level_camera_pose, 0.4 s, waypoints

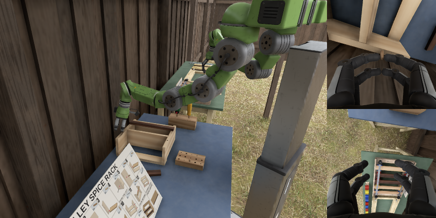R 353 446 1583, -3 100 5, -99 -4 14, 60, tips 19 -38 146, 18 38 147, -18 38 146, -18 -38 147. L -235 659 1080, -23 97 -8, 4 -7 -100, 7, tips 18 12 131, 18 -11 131, -18 -8 130, -18 9 130. Base. Camera 790, 1 43 90, 100 -3 0
R588611646497600505401496514060t500500500i500500500m500500500r500500500 L441665520477597492504493400007t500500500i500500500m500500500r500500500 B500500500

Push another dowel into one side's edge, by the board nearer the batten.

L442660520477597493503494400016t500504500i500495500m500492500r500506501
